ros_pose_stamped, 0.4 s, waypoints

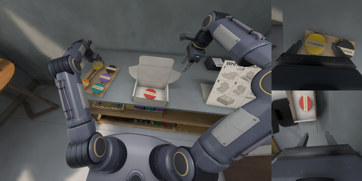R 526 -211 250, 3 15 -99, 100 -7 2, 60. L 706 429 72, 42 -2 -90, -5 -100 0, 106. Base. Head 7 54. Camera 46 9 636, 58 7 -81, 12 -99 0
right_pose: {position: {x: 0.5256, y: -0.2113, z: 0.2505}, orientation: {x: -0.728, y: -0.681, z: -0.060, w: 0.046}}
right_gripper: {position: 0.0603}
left_pose: {position: {x: 0.7063, y: 0.4290, z: 0.0723}, orientation: {x: 0.976, y: -0.026, z: 0.218, w: 0.007}}
left_gripper: {position: 0.1061}
base: {forward: 0.0000, left: 0.0000, turn_left: 0.000}
head: {pan: 0.121, tilt: 0.949}

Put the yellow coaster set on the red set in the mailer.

right_pose: {position: {x: 0.5258, y: -0.2112, z: 0.2503}, orientation: {x: -0.728, y: -0.681, z: -0.060, w: 0.046}}
left_pose: {position: {x: 0.7058, y: 0.4349, z: 0.0496}, orientation: {x: 0.976, y: -0.026, z: 0.218, w: 0.006}}
base: {forward: 0.0001, left: 0.0000, turn_left: 0.000}
head: {pan: 0.123, tilt: 0.949}
